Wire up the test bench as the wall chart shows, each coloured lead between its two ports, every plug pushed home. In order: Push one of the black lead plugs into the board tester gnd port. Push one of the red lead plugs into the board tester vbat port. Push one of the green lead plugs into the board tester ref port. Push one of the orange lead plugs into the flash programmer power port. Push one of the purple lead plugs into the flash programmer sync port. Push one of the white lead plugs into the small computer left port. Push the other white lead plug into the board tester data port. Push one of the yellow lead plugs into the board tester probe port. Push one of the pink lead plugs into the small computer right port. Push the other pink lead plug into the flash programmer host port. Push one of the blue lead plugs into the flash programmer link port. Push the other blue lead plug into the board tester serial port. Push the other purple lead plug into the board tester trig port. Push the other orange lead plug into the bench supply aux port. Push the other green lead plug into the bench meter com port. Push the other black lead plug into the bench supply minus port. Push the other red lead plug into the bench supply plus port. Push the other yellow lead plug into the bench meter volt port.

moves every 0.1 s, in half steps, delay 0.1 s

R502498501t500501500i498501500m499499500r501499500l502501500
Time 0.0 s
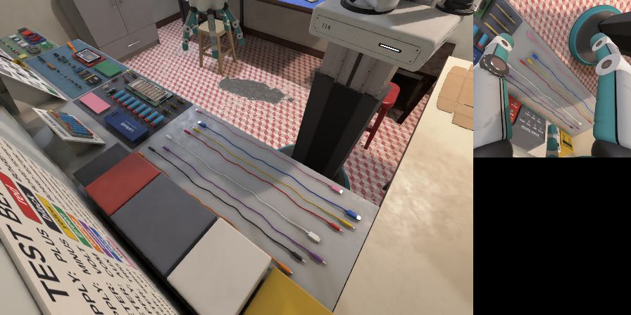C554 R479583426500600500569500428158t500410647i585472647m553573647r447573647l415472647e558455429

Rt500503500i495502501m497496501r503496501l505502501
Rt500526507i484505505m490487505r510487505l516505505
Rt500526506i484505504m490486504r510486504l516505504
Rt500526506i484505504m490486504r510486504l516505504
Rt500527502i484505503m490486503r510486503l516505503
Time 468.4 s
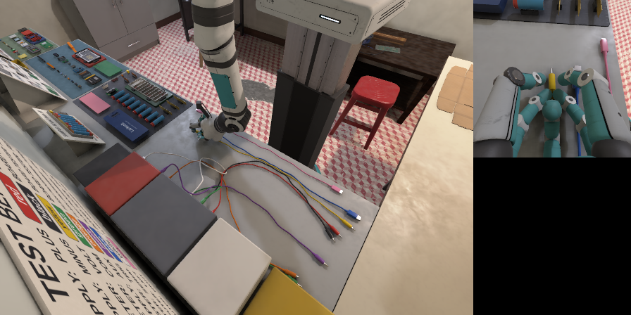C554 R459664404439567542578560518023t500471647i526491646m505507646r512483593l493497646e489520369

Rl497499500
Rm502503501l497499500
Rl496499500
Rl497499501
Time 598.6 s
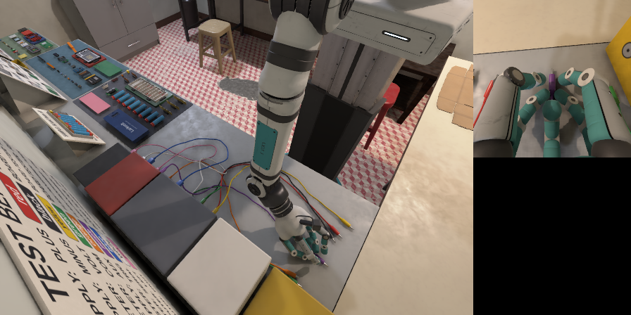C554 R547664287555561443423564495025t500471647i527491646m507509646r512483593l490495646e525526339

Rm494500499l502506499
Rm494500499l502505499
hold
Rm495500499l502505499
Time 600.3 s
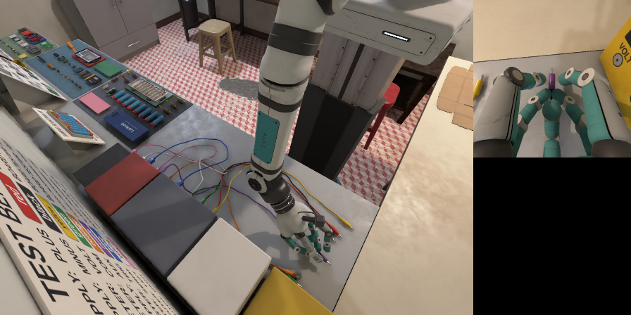C554 R547658287555562443423564495022t500471647i527491646m505506646r512483593l492496647e525519339

hold
hold
hold
hold
R497496503500504500500
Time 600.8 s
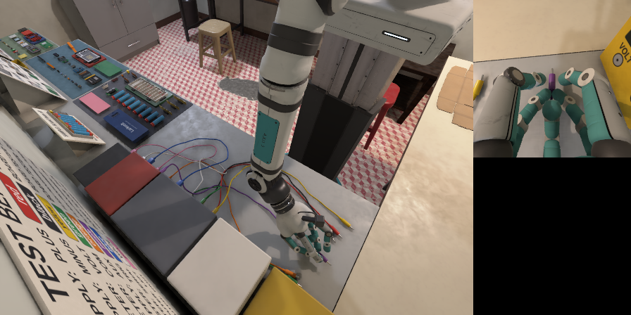C554 R547658287555562443423564495023t500471647i527491646m505506646r512483593l492497647e525519339

R494494504500508500500
R491492508500514500500
R487490508498520499500
R483486507498528499500
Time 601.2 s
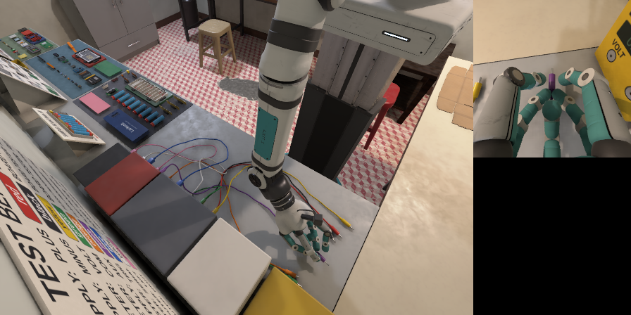C554 R546657288550562439423564501023t500471647i527491646m505506646r512483593l492497647e524518339

R480484508500532500500
R478484509500536500500
R476484509498538499500
R475482511497538501500
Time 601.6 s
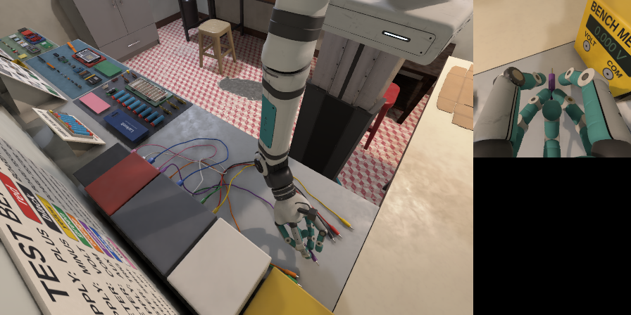C554 R541654289534561429426564520023t500471647i527491646m505506646r512483593l492497647e524515340

R474480514497538501500
R470480519500538500500
R466478524500538500500
R462474531497538501500
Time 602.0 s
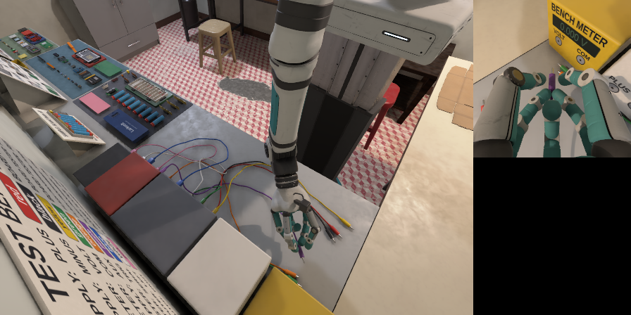C554 R534650291513561422434564539023t500471647i527491646m505506646r512483593l492497647e525511340

R460474537497538501500
R459472541498538499500
R456470542498538499500
R455472544500538500500
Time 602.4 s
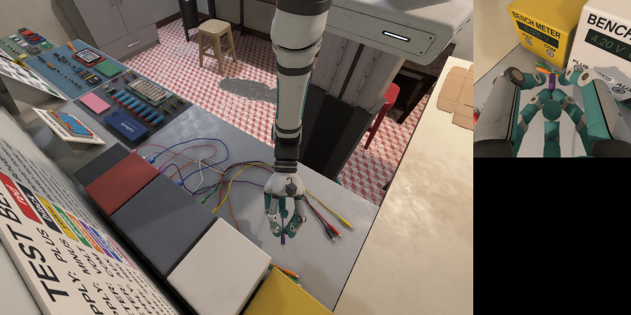C554 R524645299491560421448565555023t500471647i527491646m505506646r512483593l492497647e524506341

R453472543499538502500
R452476547499534502500
R448478552499532502500
R444482557500528500500
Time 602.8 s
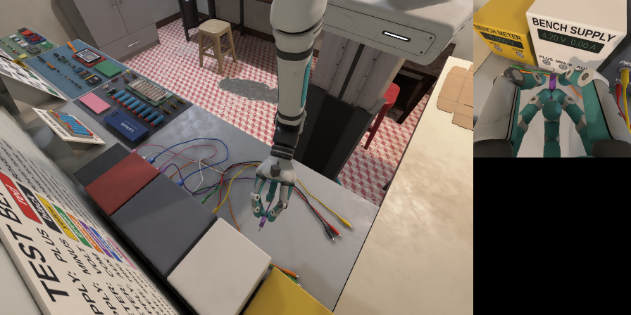C554 R513639308470560426463565567023t500471647i527491646m505506646r512483593l492497647e523502343

R441486560498524499500
R437490565497520501500
R434492568499516502500
R433496566500516500500
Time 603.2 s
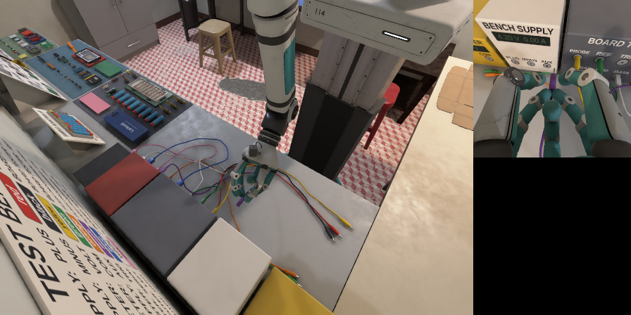C554 R500637321458559431475565571023t500471647i527491646m505506646r512483593l492497647e514500352

R432498561500514500500
R429506552500510500500
R427512540500508500500
R430518525500506500500
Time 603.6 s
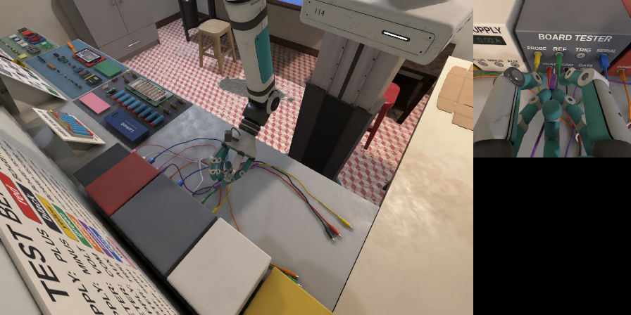C554 R484638333452559435482566573023t500471647i527491646m505506646r512483593l492497647e504500366

R435518511
R447516501500502500500
R459514496
R475508493
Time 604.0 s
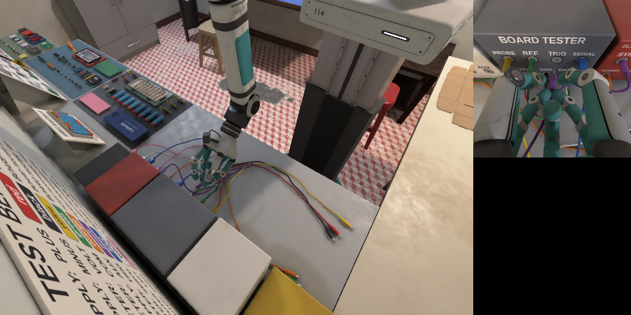C554 R471642335451559436484566573023t500471647i527491646m505506646r512483593l492497647e499503374

R487502495
R496500499
R500498500
hold
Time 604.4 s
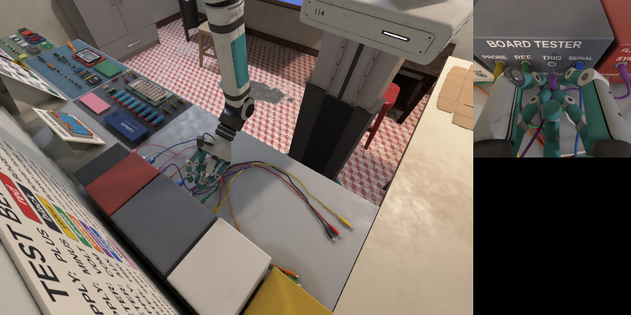C554 R468643334450559436484566574023t500471647i527491646m505506646r512483593l492497647e499504374

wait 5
R502498501
hold
hold
hold
R503498497
R503496492
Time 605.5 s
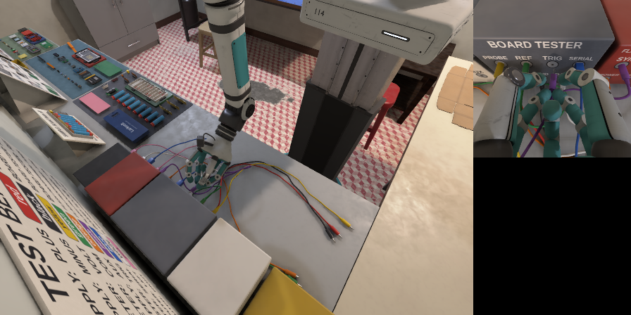C554 R468643334450559436484566574023t500471647i527491646m505506646r512483593l492497647e499504374

R502496494
hold
hold
R500496500
hold
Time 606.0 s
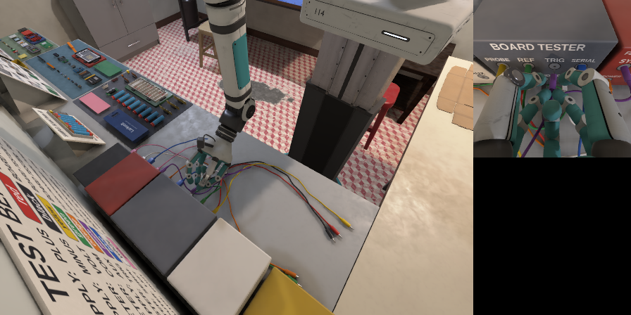C554 R468642332450559436484566574023t500471647i527491646m505506646r512483593l492497647e499504372

R499496497
R497498497
R495498496
R497498497
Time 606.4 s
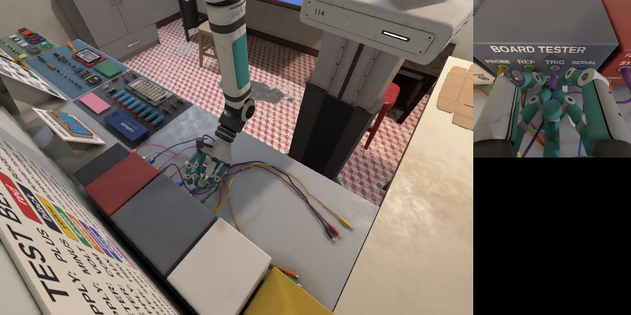C554 R468642332450559436484566574023t500471647i527491646m505506646r512483593l492497647e500503372

R497498497
hold
Rm498497498
R500498500m497495497
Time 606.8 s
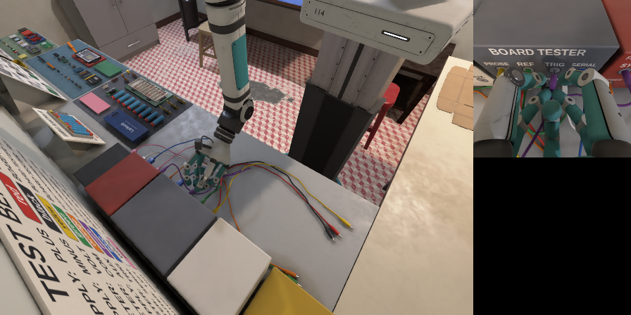C554 R467642331450559436484566574023t500471647i527491646m504507646r512483593l492497647e500503372

Rm497494496
Rm497494496
Rm497493496
hold
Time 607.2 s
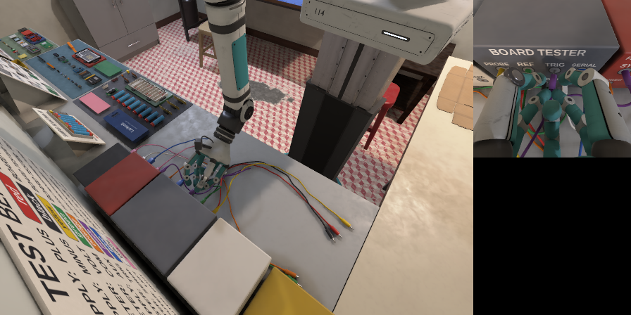C554 R467642331450559436484566574022t500471647i527491646m504506646r512483593l492497647e500503372

hold
hold
Rm497495497
Rm497496497
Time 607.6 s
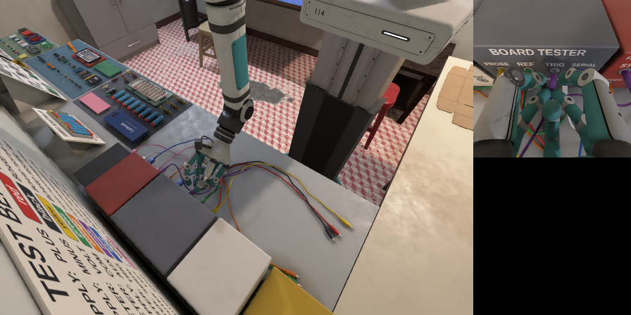C554 R467642331450559436484566574021t500471647i527491646m504505646r512483593l492496647e500503372

R496500501500502500500
R490500499499504502500m498497497
R489500496
R490498492l505502498
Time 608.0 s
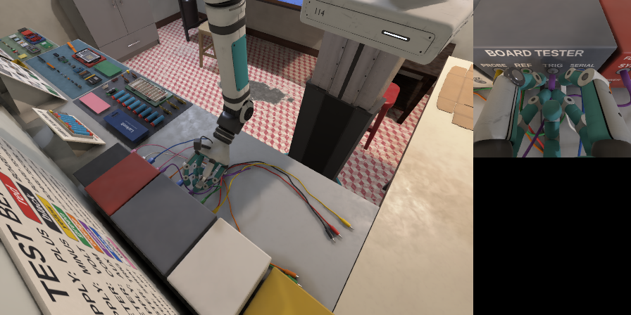C554 R466642331449559437485566574022t500471647i527491646m503506645r512483593l491497647e500504371

R491496490l506502497
R491494490m499495498l507501496
R489494488500500500500m500495499l508500496
R487494487m501495499
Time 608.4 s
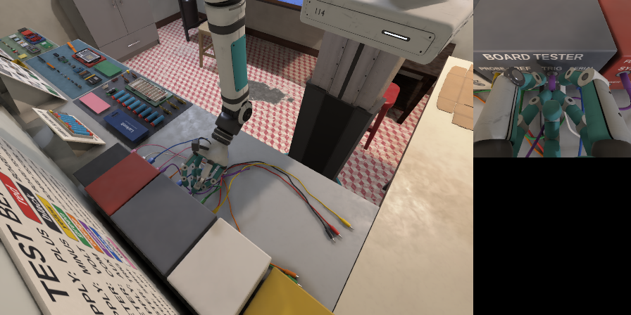C554 R465642330449559438485565574023t500471647i527491646m504507645r512483593l492499646e500503371

R486494487m501496500
R486496485
R488498485
hold
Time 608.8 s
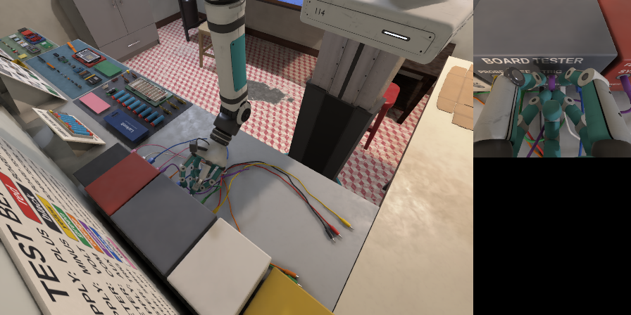C554 R464642329450560438486565575023t500471647i527491646m503507646r512483593l491499647e501503370

R494498494
R496500499
R501502503
R506500506
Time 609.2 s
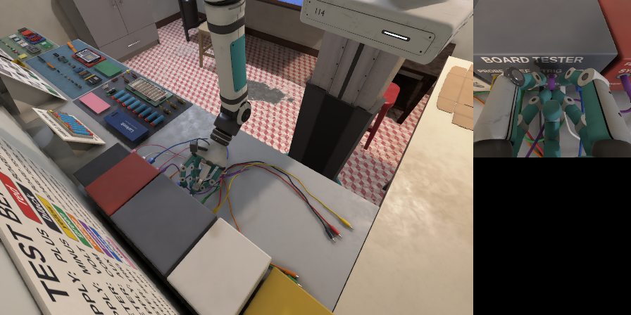C554 R464642329449560438485565574022t500471647i527491646m504506646r512483593l492498647e500503370

R506500506
Rl506501496
hold
Rl505502497
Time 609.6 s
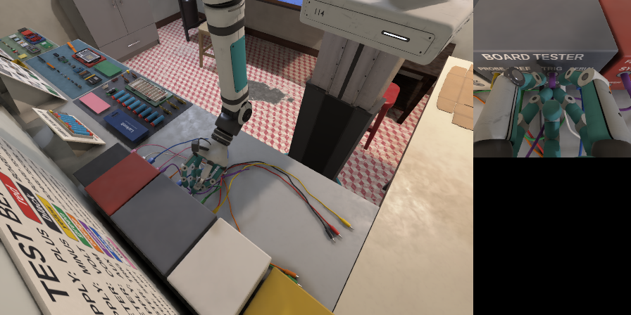C554 R465642330449559437485565574023t500471647i527491646m506505647r512483593l496496645e500504371

R501498503
hold
Rm500504500l496502500
Rl496502501
hold
Rm501503500l495500502
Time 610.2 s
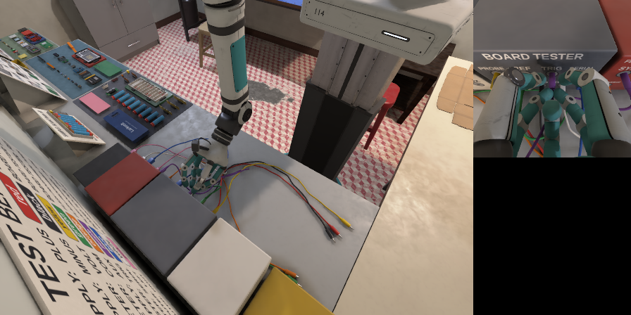C554 R465642330449559437485565574024t500471647i527491646m506507647r512483593l495497645e500504371

hold
Rl495500501
hold
hold
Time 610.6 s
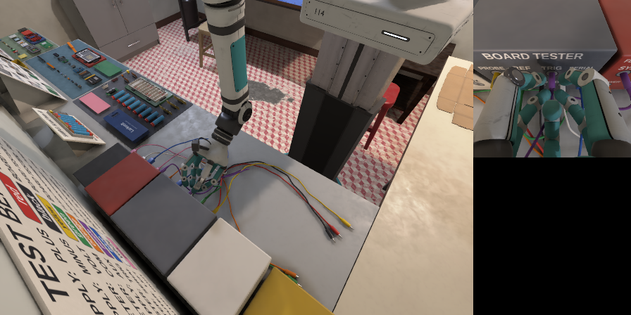C554 R465642330449559437485565574025t500471647i527491646m507510647r512483593l490497646e500504371

hold
hold
R503494503
R506488506
R513480513
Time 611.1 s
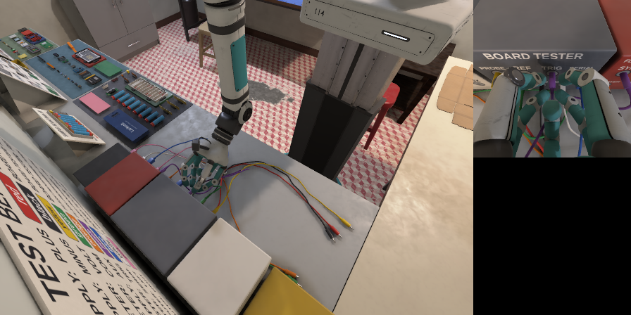C554 R465642330449559437485565574026t500471647i527491646m507510647r512483593l489497646e500503371

R522476516
R536472512500498500500
R549470506502496501500
R563474496502492501500
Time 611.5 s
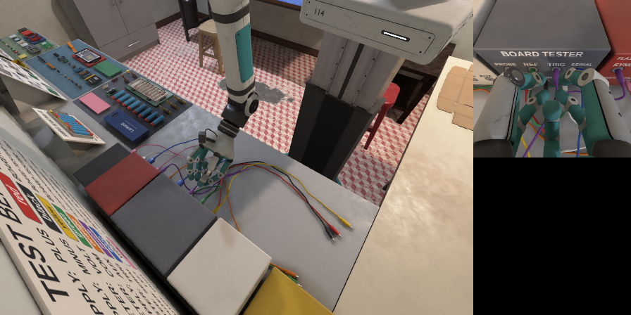C554 R471637333450559437484565574026t500471647i527491646m507510647r512483593l489497646e501499372

R574482483503488499500
R577492465503482499500
R578502453503478499500
R572514444503476497500
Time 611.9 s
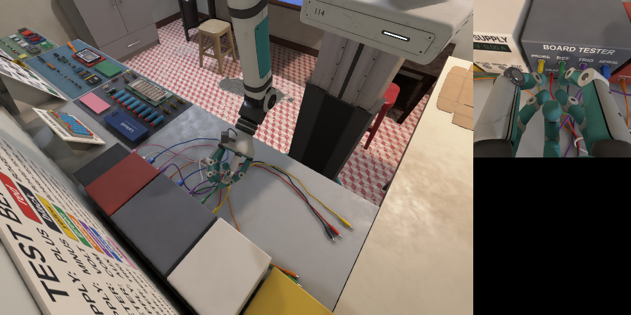C554 R487634327457561434477564574026t500471647i527491646m507510647r512483593l489497646e506494366

R563522441503474497500
R547534444503474497500
R531544453503474497500
R513550462503478499500
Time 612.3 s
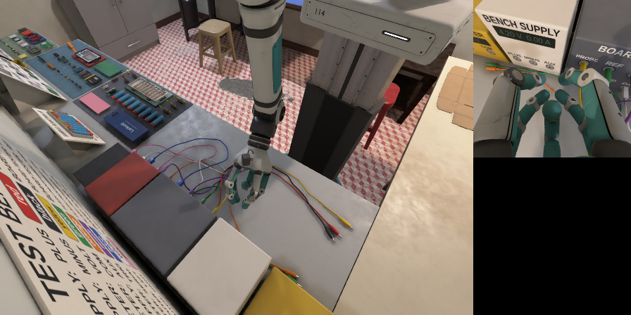C554 R499640315471564429465562570026t500471647i527491646m507510647r512483593l489497646e512498356

R501554473500482500500
R493550483500486500500
R489542490500490500500
R491528495500494500500
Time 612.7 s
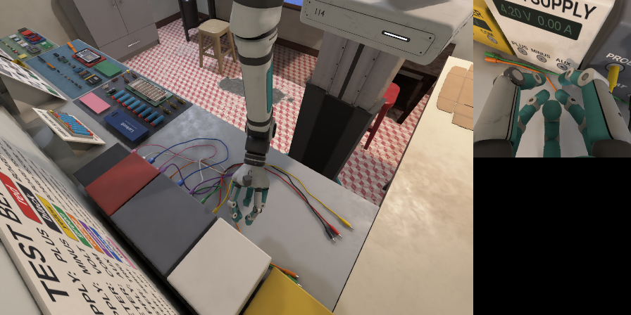C554 R500652309480564426456561566026t500471647i527491646m507510647r512483593l489497646e511508353

R494518498500496500500
R497508501
hold
R499498502
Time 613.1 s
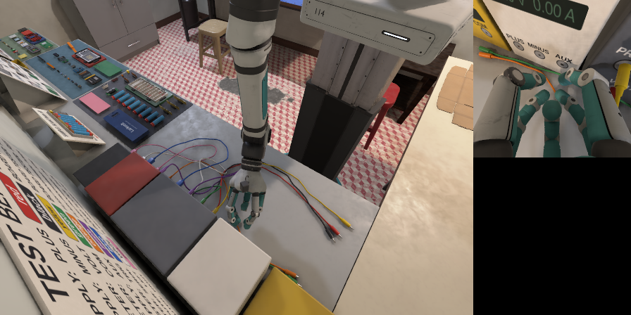C554 R499656308482564426454561564026t500471647i527491646m507510647r512483593l489497646e509513354

hold
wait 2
R497504497501498498500
R494514492499496497500
R491524489498496499500
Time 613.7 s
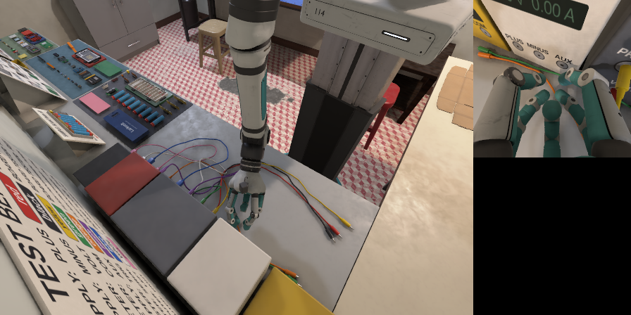C554 R498656307483565426454562564026t500471647i527491646m507510647r512483593l489497646e509514354

R491528489500496500500
R494526492500496500500
R501520498500496500500
R509510499500490500500
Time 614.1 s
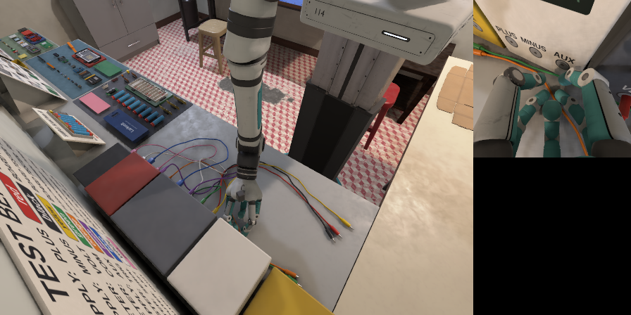C554 R497662305485564425452562562026t500471647i527491646m507510647r512483593l489497646e509520354

R516504495500484500500
R522502491500478500500
R527500488498472499500
R533498484499468497500
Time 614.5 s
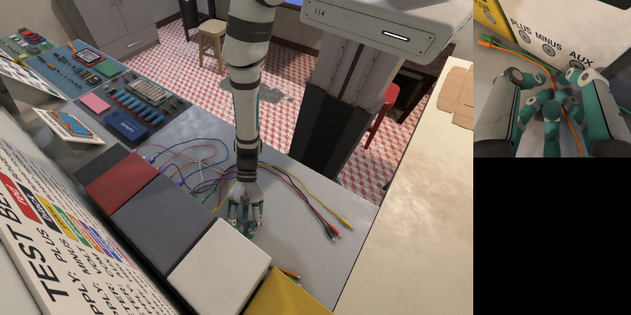C554 R501664303495564424444562556025t500471647i527491646m508509647r512483593l489497646e509522355

R536498483501466498500
R534498480500464500500
R535498478500464500500
R538498477500464500500
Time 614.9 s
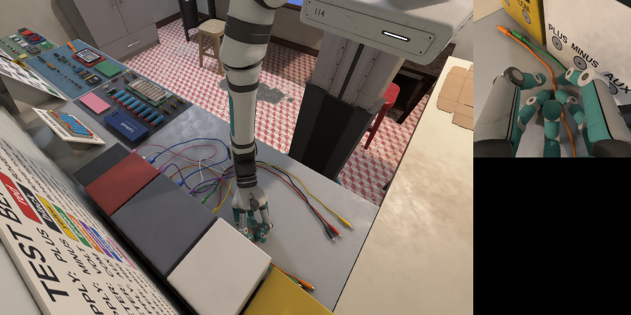C554 R509664299515564425432562540025t500471647i527491646m508509647r512483593l489497646e509522354

R538498477498466499500
R536498476498470499500
R533498478500472500500
R532498479500478500500
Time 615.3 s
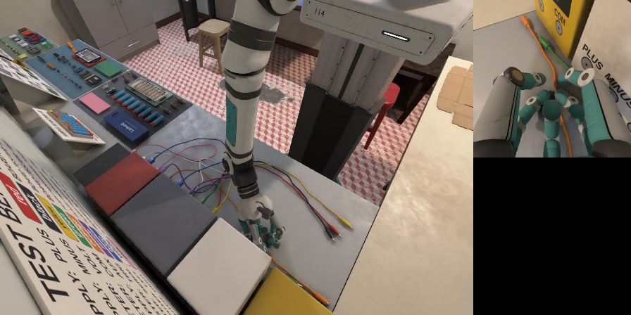C554 R517664293532564430425562522025t500471647i527491646m508509647r512483593l489497646e511523351

R530498481500484500500
R528498480500486500500
R526498479501486498500
R520498484501490498500
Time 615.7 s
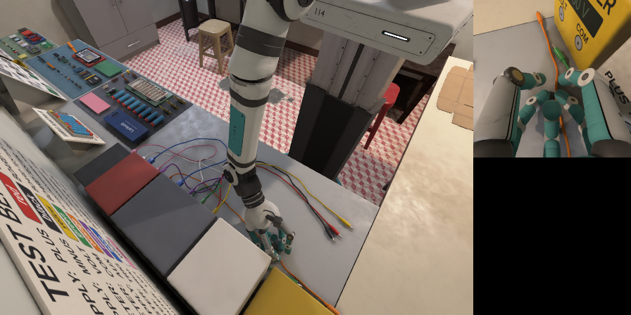C554 R524664289541564435423562513025t500471647i527491646m507510646r512483593l489497646e515524348

R514498490498494499500
R508496496498496499500
hold
R500498500
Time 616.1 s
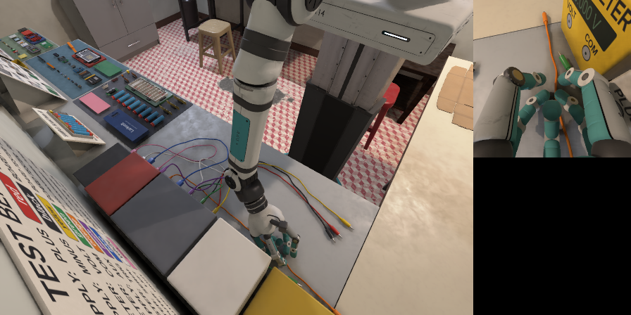C554 R526663287544564437423563509025t500471647i527491646m507510647r512483593l489497646e517525346

hold
hold
R501498509
R506498515
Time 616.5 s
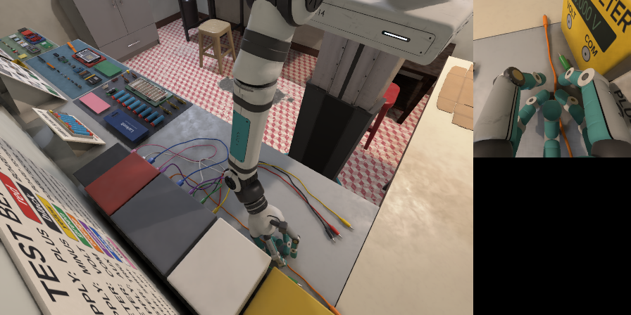C554 R526664286544564437423563509025t500471647i527491646m507510647r512483593l489497646e517525346

R507498523499502502500
R507498534500504500500
R508498545500508500500
R506498551500512500500
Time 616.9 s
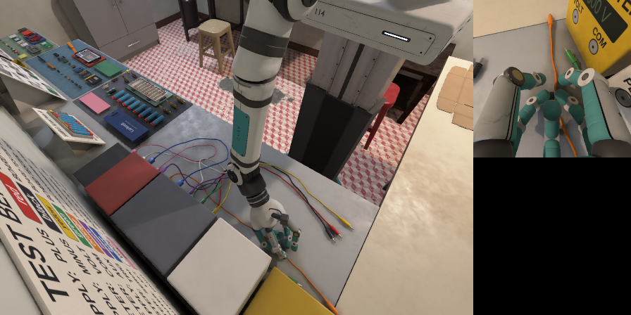C554 R528664292543564436423562511025t500471647i527491646m507510647r512483593l489497646e516524347

R505498553500514500500
R503498554500514500500
R503498554500516500500
R503498554500516500500
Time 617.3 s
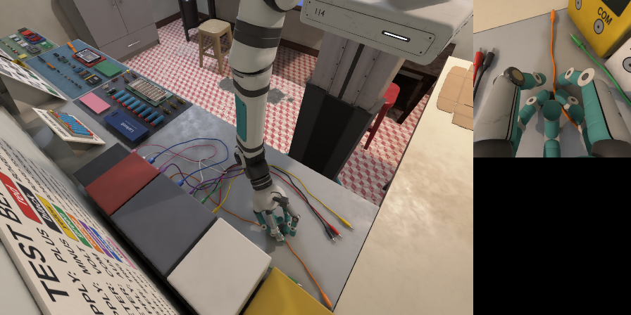C554 R528664303536564432424562519025t500471647i527491646m507510647r512483593l489497646e512522350

R504496550500514500500
R504492544500514500500
R505484523500510500500
R508476501500506500500
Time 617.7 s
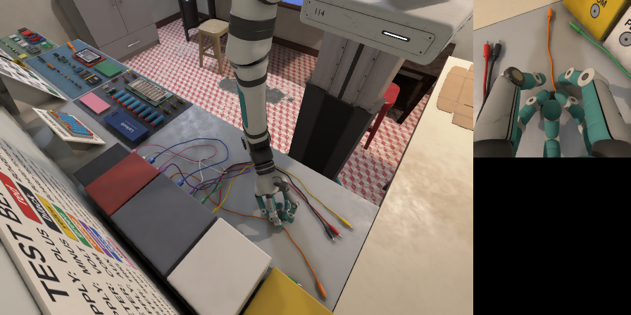C554 R528663312528564429427562527025t500471647i527491646m507510647r512483593l489497646e508521355

R515466474500504500500
R519462458500504500500
R518466460500504500500
R514476471
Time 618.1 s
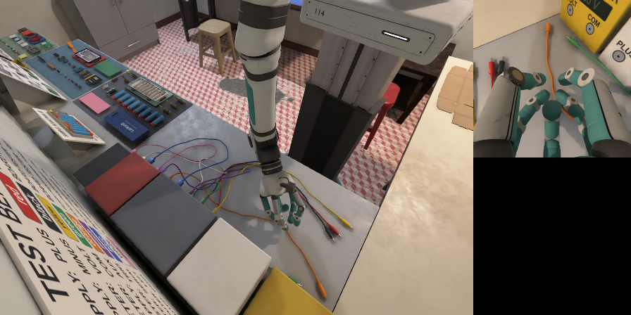C554 R531656306526564428427562530025t500471647i527491646m507510647r512483593l489497646e512514350

R506486487
R501494498
hold
hold
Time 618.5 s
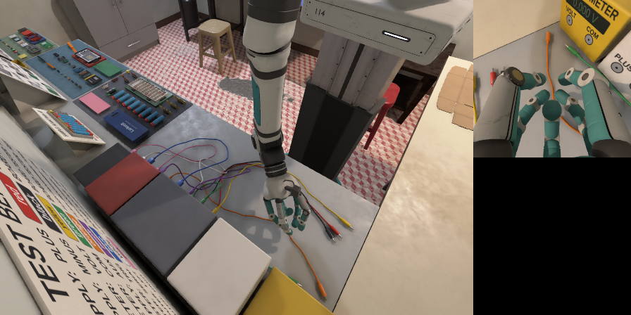C554 R533654303525564428428562530025t500471647i527491646m507510647r512483593l489497646e516511347

R505500491498502499500
R512500477
R521500458498502499500
R528500442498502499500
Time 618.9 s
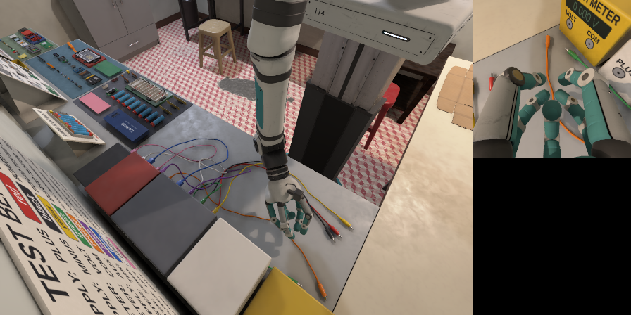C554 R534654299525564427428563531025t500471647i527491646m507510647r512483593l489497646e518512346

R535502428498504499500
R538502420496504501500
R535502423496504501500
R531500434
